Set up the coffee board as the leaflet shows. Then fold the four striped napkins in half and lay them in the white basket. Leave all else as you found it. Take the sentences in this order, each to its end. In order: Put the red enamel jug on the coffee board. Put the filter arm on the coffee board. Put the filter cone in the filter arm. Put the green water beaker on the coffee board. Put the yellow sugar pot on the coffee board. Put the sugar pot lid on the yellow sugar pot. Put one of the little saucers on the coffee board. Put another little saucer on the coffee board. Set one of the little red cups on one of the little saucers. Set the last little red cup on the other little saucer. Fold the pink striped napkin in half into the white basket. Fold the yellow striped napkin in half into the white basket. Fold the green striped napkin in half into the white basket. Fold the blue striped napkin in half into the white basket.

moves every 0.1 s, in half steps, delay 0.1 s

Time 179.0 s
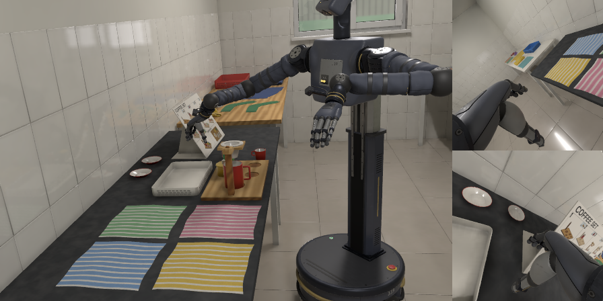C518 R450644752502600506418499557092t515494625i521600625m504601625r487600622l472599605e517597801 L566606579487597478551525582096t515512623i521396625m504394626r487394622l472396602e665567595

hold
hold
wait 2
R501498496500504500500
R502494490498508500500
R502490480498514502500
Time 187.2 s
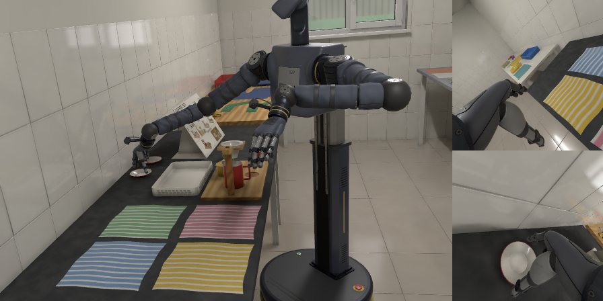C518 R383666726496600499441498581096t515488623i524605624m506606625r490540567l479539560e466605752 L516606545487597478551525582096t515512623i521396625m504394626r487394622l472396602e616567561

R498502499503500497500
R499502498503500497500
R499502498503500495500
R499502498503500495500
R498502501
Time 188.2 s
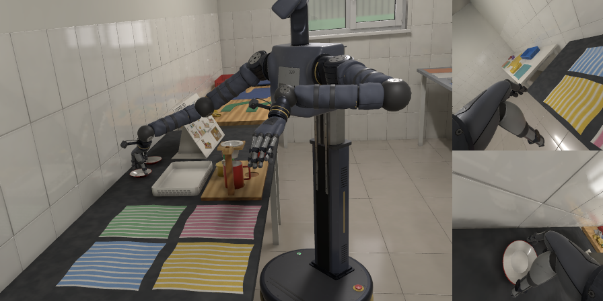C518 R383668726503600504441499581096t515488623i524605624m506606625r490540567l479539560e464604746 L516606545487597478551525582096t515512623i521396625m504394626r487394622l472396602e616567561

R498506499
R499510498
R502512499
R501512502
R500510500
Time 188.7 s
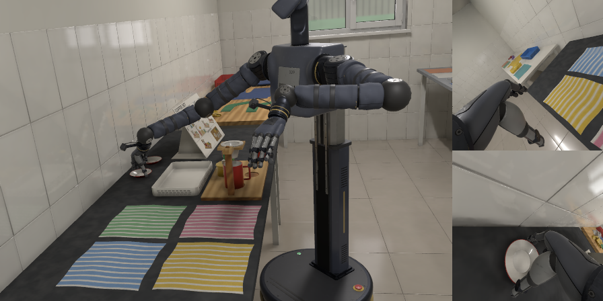C518 R383670726504600505441498581096t515488623i524606624m506606625r490540567l479539560e464604743 L516606545487597478551525582096t515512623i521396625m504394626r487394622l472396602e616567561

R500506500
R500504500
R500504500
hold
hold
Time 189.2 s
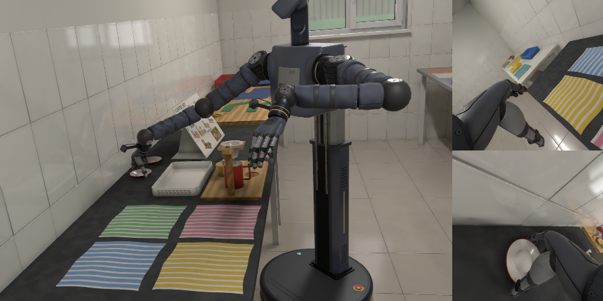C518 R383672726504600505441498581096t515488623i524607624m506606625r490540567l479539560e464605742 L517606545487597478551525582096t515512623i521396625m504394626r487394622l472396602e616567561

hold
hold
R500498500
hold
Ri499498501
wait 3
Rm500495500
Ri500499500
Rm500494500
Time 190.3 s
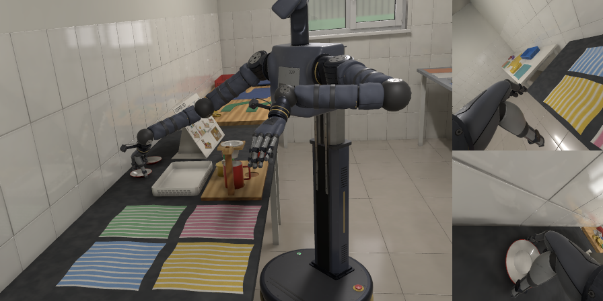C518 R383671725504600505441498581096t515487623i523605625m506603625r490540567l479539560e464605742 L517606545487597478551525582096t515512623i521396625m504394626r487394622l472396602e616567561

Rt500505502i500498501m500499501r500500499
Rt500513504i500496502m500497501r500500497l500500498
Rt500520505i500493502m500494501
Ri500492502m500492500r500500497l501500497
Rt501520504i500489503m500490500r500500497
R501502502r500500497l501501497
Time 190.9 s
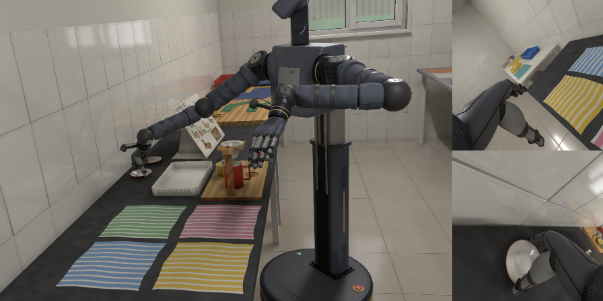C518 R383671725504600505441498581096t515489623i524603625m506601626r490540563l479539557e464604742 L517606545487597478551525582096t515512623i521396625m504394626r487394622l472396602e616567561

Ri499490502r500500497
Rr500500497l500500498
Rr500501497l500500498
R502500499
R502498499i499492502m501492500r500501498l500501498
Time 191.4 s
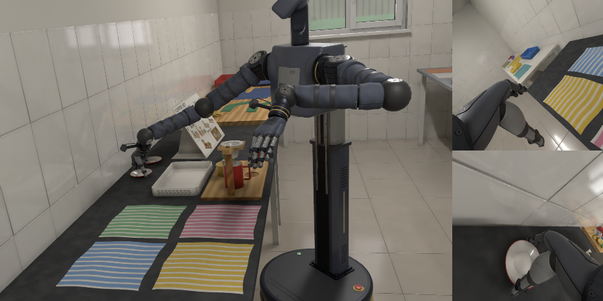C518 R383671726504600505441498581096t515489623i524602625m506600626r490540558l479540553e464604743 L517606545487597478551525582096t515512623i521396625m504394626r487394622l472396602e616567561

R500494500
R500490500
R500486500t499521504r500501499l500501499
R500486500e494490506
R500494500t500517503i499493501m500493500r499501499l500501499
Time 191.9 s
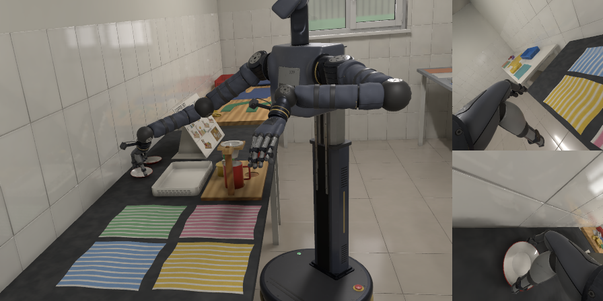C518 R383668726504600505441498581080t515500626i523596627m506595626r490541557l478541551e464604744 L517606545487597478551525582096t515512623i521396625m504394626r487394622l472396602e616567561

R500496500t501507500i500497499m500496500r499501499
R500496500t501501500i500501499m500499500r500502499
Rt500485497i501509497m500508499r500498507l501498506
hold
Rm500506500
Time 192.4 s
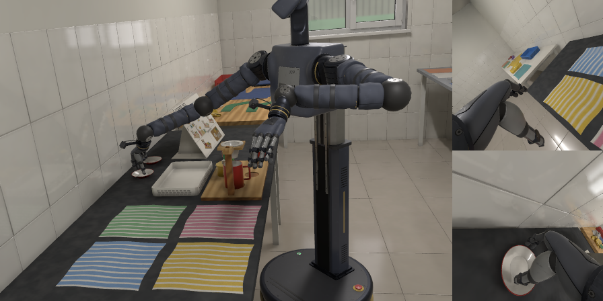C518 R383668725504600505441498581078t515502626i523595626m507595625r490541560l479540554e463603744 L517606545487597478551525582096t515512623i521396625m504394626r487394622l472396602e616567561

Rt500497499i500501499r500500502
Ri500499500r500500502l500500502
R499500502r500500503l500499503
R499498504498500499500t500506501i500497501m500496500r500500502l500499502
R498498507495500497500t500505500i500495500m500495500
R498498507495500497500m500495500r500500501
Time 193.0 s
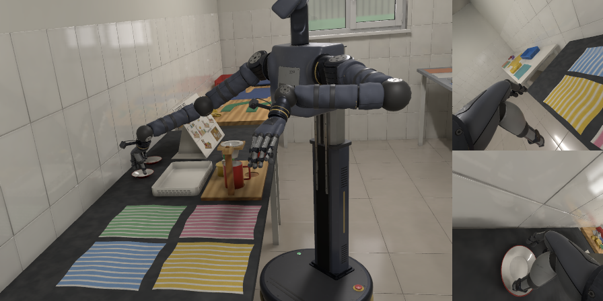C518 R382667726505600504441500581083t515499625i524596626m506596625r490540565l478539559e463603745 L517606545487597478551525582096t515512623i521396625m504394626r487394622l472396602e616567561

R497498509495500497500t500502500i500497500m500495500
R497498509495500497500t500503500i500496500m500495500
R497498509493502498500t500507500m500497500r500500499
R495496510493502496500t500499500i500501500m500499500r500501500
R495496510494500495500t500503500i500496500m500495500
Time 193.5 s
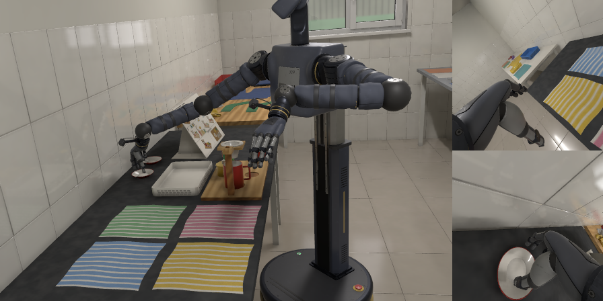C518 R382667728507600498442506581069t515506625i523590626m506590625r490540566l478539559e463602747 L517606545487597478551525582096t515512623i521396625m504394626r487394622l472396602e616567561

R497498509494500495500t500503500i500496500
R497498509493500498500t500509500i500489500m500490500
R495496510493500498500t500509500i500491500m500495500r500499500
R495498510493500498500t500510500i500492500m500495500
R497498509495500497500t500503500i500495500m500495500
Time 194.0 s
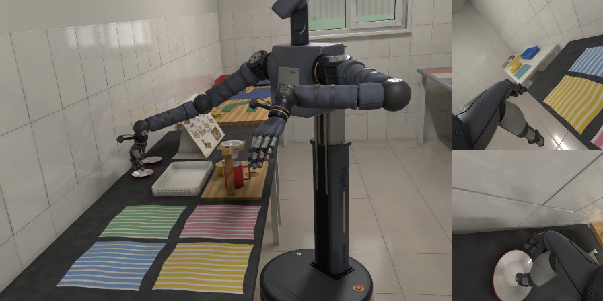C518 R381666730510599493442512581054t515512625i523581626m506581626r490541566l478539559e463601748 L516606545487597478551525582096t515512623i521396625m504394626r487394622l472396602e616567561

R497498509495500497500t500503500i500495500m500495500
R498498507495502497500t500503500m500495500
R497498505t500504500i500497500m500496500
R499498502498500499500t500505499i500496499m500497499
Rt500510498i500494499m500495499r500500497l501501498
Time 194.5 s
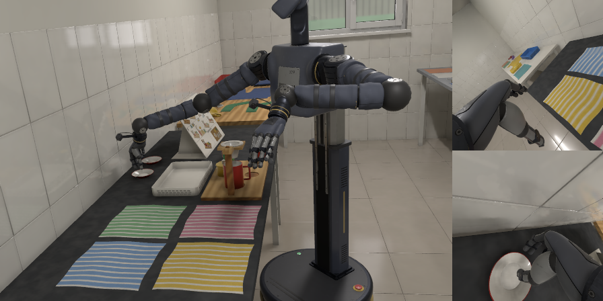C518 R380666732512599489443516581040t515519625i523573626m506574626r490540566l478539559e462600748 L517606545487597478551525582096t515512623i521396625m504394626r487394622l472396602e616567561

R501500502t500501500i501500500m500499500r500501500l501500500
Ri500502500r500500501
hold
Ri500501500m500501500l500500501
hold
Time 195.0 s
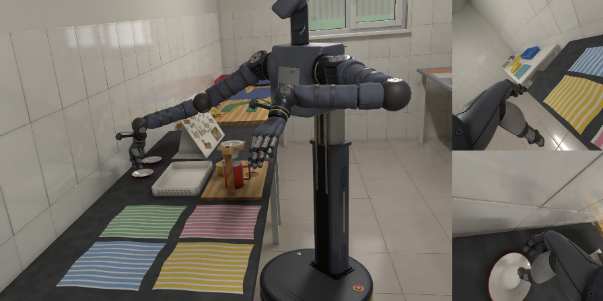C518 R380666732513598488443517580036t515522625i524572625m506572625r490540566l479539560e462600748 L516606545487597478551525582096t515512623i521396625m504394626r487394622l472396602e616567561

R500502500
R500506500
R500510500
R500512500
R500514500
R500514500
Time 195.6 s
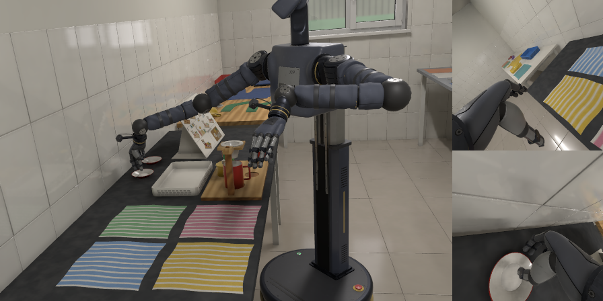C518 R380668732513598488443517580036t515522625i524572625m506572625r490540566l479539560e462600747 L516606545487597478551525582096t515512623i521396625m504394626r487394622l472396602e616567561

R500510500
R500506500
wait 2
Rt500503500i500499500m500499500
Rt500506500i500496500m500495500
R500500500i500496500
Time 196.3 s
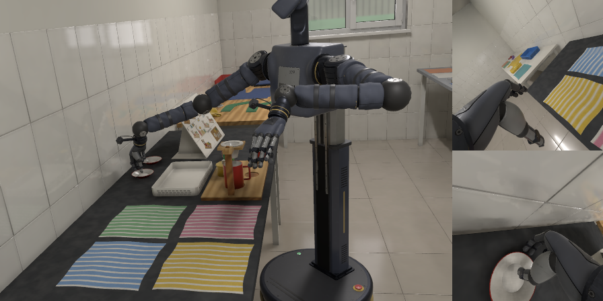C518 R380670732513598488443517580035t515522625i524572625m506572625r490540566l479539560e462601746 L517606545487597478551525582096t515512623i521396625m504394626r487394622l472396602e616567561

Rt500505500i500496500m500495500
Rt500505500i500496500m500495500
Rt500505500i500496500m500495500
Rt500504500i500496500m500495500
Rt500505500i500496500m500495500
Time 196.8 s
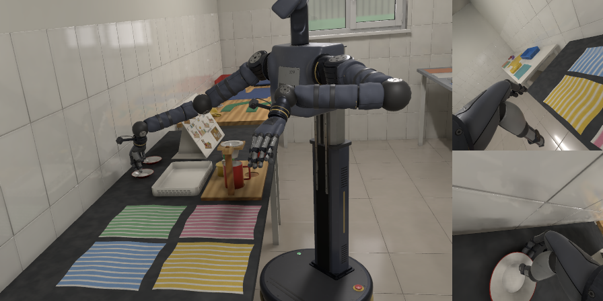C518 R380670732513598488443517580019t515531625i524565625m506564625r490540566l479539560e462601746 L516606545487597478551525582096t515512623i521396625m504394626r487394622l472396602e616567561

Rt500505500i500496500m500495500
Rt500505500i500495500m500495500
Rt499505500i500495500m500494500
Rt499505500i500495500m500499500
Rt500500499m500500499
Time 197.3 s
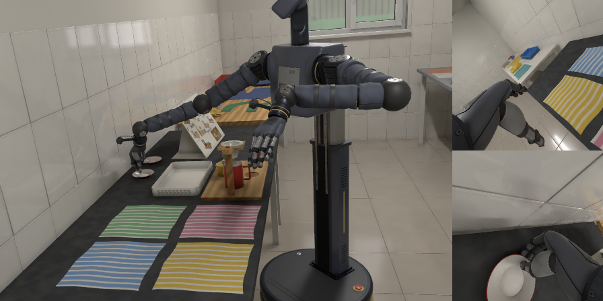C518 R380670732513598488443517580006t515537625i524558626m507557626r490540566l479539560e462601746 L516606545487597478551525582096t515512623i521396625m504394626r487394622l472396602e616567561

Rt501511496i499496498m499494497r500500499l500500499
Rt502522491i498491496m499488495r500500497l500500498
Rt503524490i497490496m499488495l501500497
Rt503521491r500500497
Ri498489496m499489494r500500497l501501497
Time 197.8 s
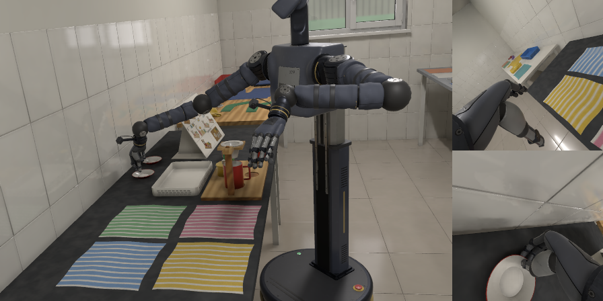C518 R380670732513598488443517580000t515541624i524557625m506555625r490540564l479539558e462601746 L517606545487597478551525582096t515512623i521396625m504394626r487394622l472396602e616567561

Rm500488494r500500497
Rt503520491i498488495r500500497l500500498
Rt503521490i497488495m499488493r500500497l500500498
Rt502516493i498491496m498490495l500500498
Rt501510497i499494498m499493497r500501499l500501499
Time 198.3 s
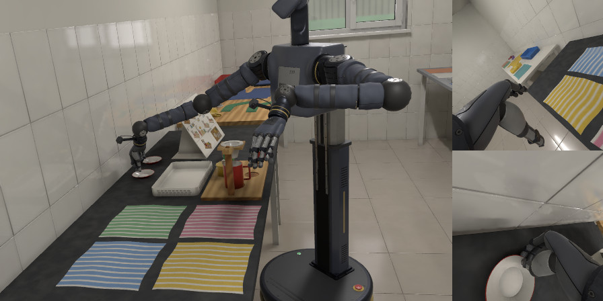C518 R380670732513598488443517580000t515542623i523556625m507554625r490540560l479539554e462600746 L517606545487597478551526582096t515512623i521396625m504394626r487394622l472396602e616567561

Rt500501500i501500500m501498499r500502500
Rt499498501i500501500m500499499r500502501l500500502
Rr500501502
Ri499499500r500500503l500500502
Rl500500502
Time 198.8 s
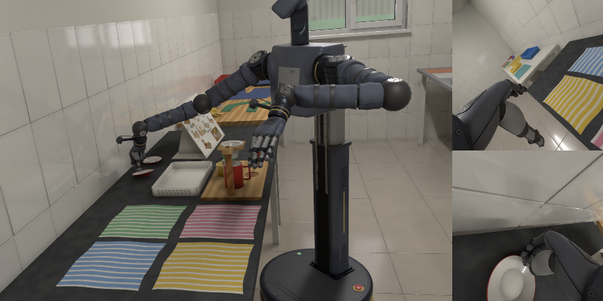C518 R380670733513598488443517580000t516547622i524555624m506553624r490542560l479540554e462600746 L517606545487597478551525582096t515512623i521396625m504394626r487394622l472396602e616567561

hold
hold
R500500500
R500496500
R500492500
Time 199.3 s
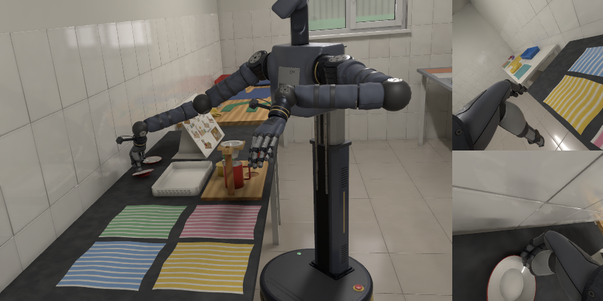C518 R380670732513598488443517580000t516546622i523555625m506553624r490541562l478540556e462601746 L517606545487597478551525582096t515512623i521396625m504394626r487394622l472396602e616567561

R501488502t500501500
R501486502t500502499i500498499m500498499
R501486502t499498502i501497501m501498502r500499504l501499503
R500490500
R500492500i500495500
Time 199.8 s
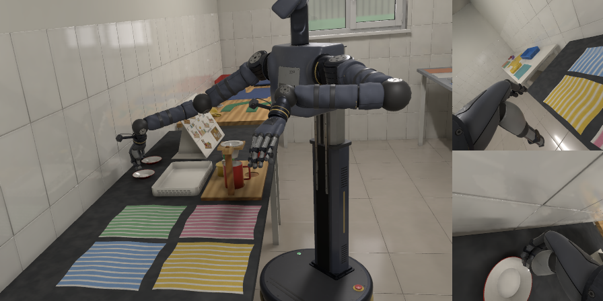C518 R380667732513598488443517580000t516545623i524555625m506552625r491541563l479540557e462600748 L517606545487597478551525582096t515512623i521396625m504394626r487394622l472396602e616567561

Rt500511496i498493497m499494497r499500500l500500499
Rt501519492i497490495m499490494r500500497l500500498
Rt502525488i496487494m499488492r500500497l500500497
Rt502520490i497489495m499490494r500500497l501501497
Rt501513494i498492497m500494497l501500498
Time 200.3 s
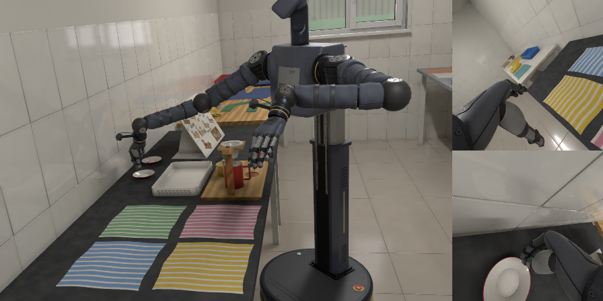C518 R380666732513598488443517580000t515547623i524552625m505549624r490540563l479539557e462600748 L517606545487597478551525582096t515512623i521396625m504394626r487394622l472396602e616567561

R502498499t501507497i499494498m501497499
R506498498t499499499i500498499m500502500r500500502l500500502
R511496497t499484501i501510501m500513501l500500503
R515494495t499488501i500506501m500508502r500500502
R519492494500498500500t499485501i500509500m500512502r500500502l500500502
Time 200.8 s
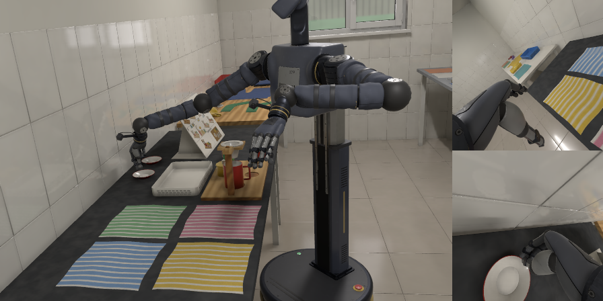C518 R381666732513598488443517580000t516544622i525555626m505552624r490540563l479539557e463600750 L516606545487597478551525582096t515512623i521396625m504394626r487394622l472396602e616567561

R519492492t499495500i499503499m501504500r500500502l500500502
R514496492501494502500t500490500i499509499m501510499
R510498491501490504500t500496501i500505500m501505500
R506500492503488503500t500491501i500509500m500510500
R504502493502486501500t500498501i500502500m500502500
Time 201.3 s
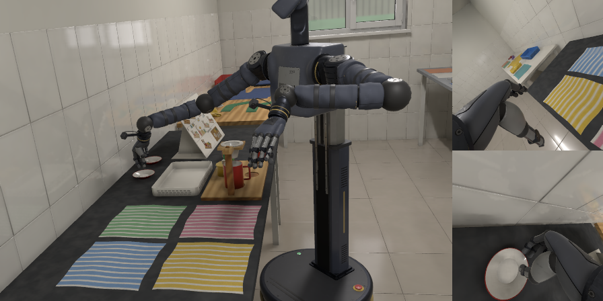C518 R385664730511599489439516578025t515527624i524567626m506566625r490540566l479539560e465602755 L517606545487597478551525582096t515512623i521396625m504394626r487394622l472396602e616567561

R503502491501486502500t501491500i499509500m500509500
R505502490501486504500t501499500i499501500m500501500
R506502492501486504500t500491500i500508500m500508500
R504500493501488504500t500498500i500501500m500501500
R504500493501488504500t500491500i500509500m500509500
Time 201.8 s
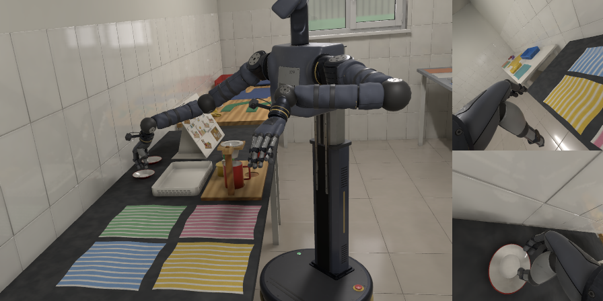C518 R386665727510599492428512569043t515518625i524576626m506576625r490540566l479539560e467603758 L517606545487597478551525582096t515512623i521396625m504394626r487394622l472396602e616567561

R504502493503486503500t500499500i500501500m500501500
R503502491501486504500t500491500i500508500m500508500
R503502491501488504500t500498500i500501500m500501500
R504502493501488504500t500492500i500508500m500508500
R504502493501486504500t500498500i500502500m500502500
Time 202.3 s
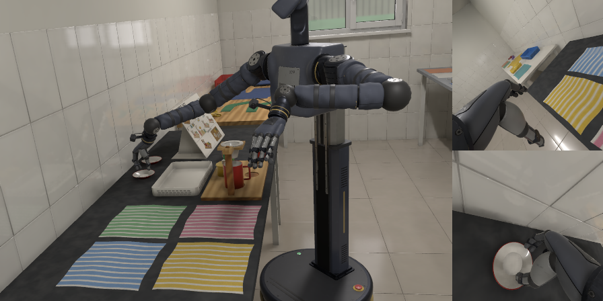C518 R387665725507600495421509561057t515511625i524583626m506583626r490540566l479539560e468603760 L516606545487597478551525582096t515512623i521396625m504394626r487394622l472396602e616567561

R504500493501486504500t500492500i500507500m500508500
R506500492503488503500t500497500i500503500m500503500
R506502492501488504500t500493500i500506500m500507500
R504502493501486504500m500504500
R504502493501486504500t500494500i500506500m500506500
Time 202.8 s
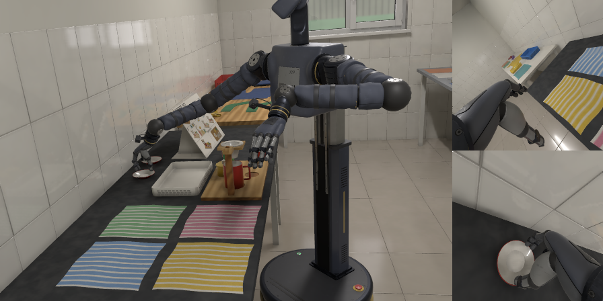C518 R388666723504600497414505551072t515504625i524590626m506590626r490540566l479539560e470604763 L517606545487597478551525582096t515512623i521396625m504394626r487394622l472396602e616567561

R503500491501486504500t500496500
R504500493503488503500t500496500i500504500m500504500
R504502493503490503500t500497500i500503500m500504500
R505502494501490502500
R503500495501492502500t500499500i500502500
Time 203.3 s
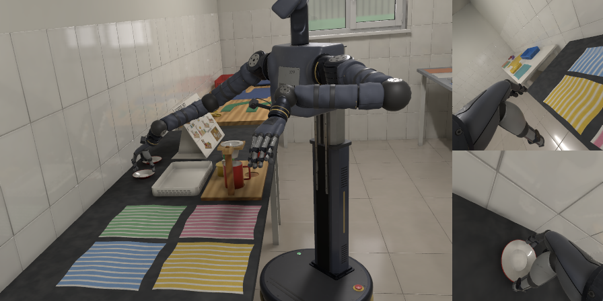C518 R389666721501600500409501541087t515496625i524598626m506598626r490540566l479539560e471604765 L517606545487597478551525582096t515512623i521396625m504394626r487394622l472396602e616567561

R501500498501494502500
R501500498
hold
hold
R500500500
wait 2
R500502500
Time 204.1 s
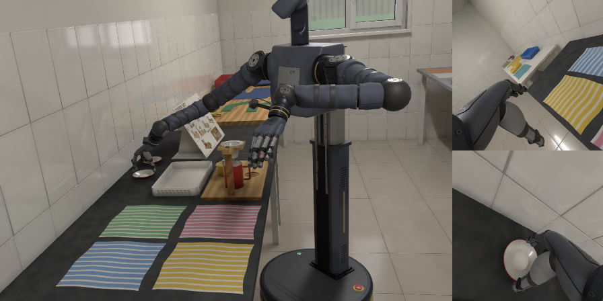C518 R389666721500600500407500537090t515495625i524600626m506599626r490540566l479539560e471603766 L517606545487597478551525582096t515512623i521396625m504394626r487394622l472396602e616567561

R500506500
R500512500
R500514500
R500512500
R500510500
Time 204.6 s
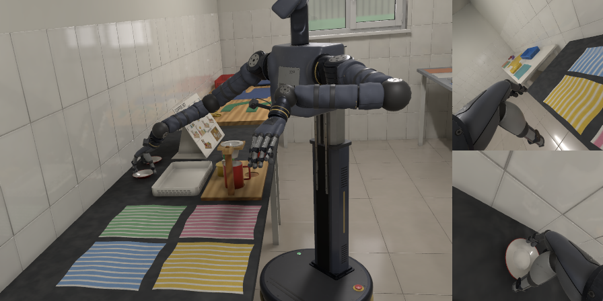C518 R389668721500600500407500537090t515495625i524600626m506599626r490540566l479539560e471604765 L517606545487597478551525582096t515512623i521396625m504394626r487394622l472396602e616567561

R500510500
R500508500i499498499m500500499
R501506502
R499506502
R497506503
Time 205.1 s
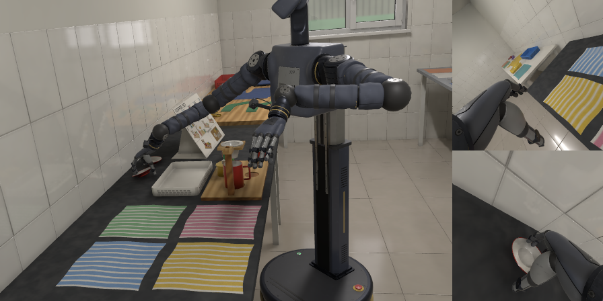C518 R389670721500600500407500537090t515495625i523599625m506599625r490540566l479539560e471605765 L516606545487597478551525582096t515512623i521396625m504394626r487394622l472396602e616567561

R496504501
Rm500500501
Ri501500501
hold
Rm500501500
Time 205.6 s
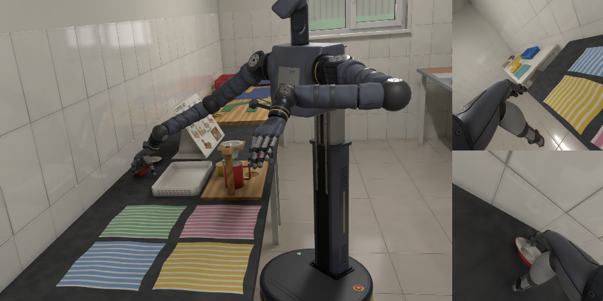C518 R388671721500600500407500537090t515495625i524599625m506599626r490540566l479539560e471605764 L517606545487597478551525582096t515512623i521396625m504394626r487394622l472396602e616567561

hold
R500500500499498498500
R498498501498498494500t500501500i500499500m500498500
R496496501495500491500t501503500m500498500
R494494502495500489500t501510502i499495501m500494500r500500498l500500498
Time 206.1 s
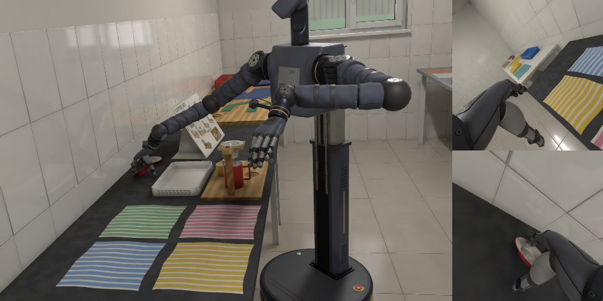C518 R388671721503600499407503536089t515495625i524598626m506599625r490540566l479539560e471605764 L517606545487597478551525582096t515512623i521396625m504394626r487394622l472396602e616567561

R492494502496500487500t501519502i499491501m500490500r500500497
R493494504495500485500t501522501i499488501m500489500r500500497l501500497
R492494502493500485500t501521499i500489501m500490500r500500497
R492494502493500485500t500513498i500492500m500493500r500500497l501501497
R492492502494500487500t499500498i500497499m500497499r500500497
